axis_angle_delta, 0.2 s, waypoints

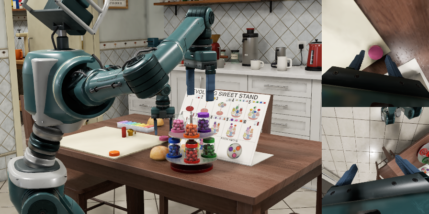R 339 -362 370, -1 0 -100, 0 100 0, 110. L 570 502 46, 0 1 -100, 91 -40 0, 59. Base. Camera -233 -1522 575, 36 92 -18, 93 -37 -2

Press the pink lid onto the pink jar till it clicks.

left position: 0.0 -0.1 -1.7
base: 0.0 0.0 0.0
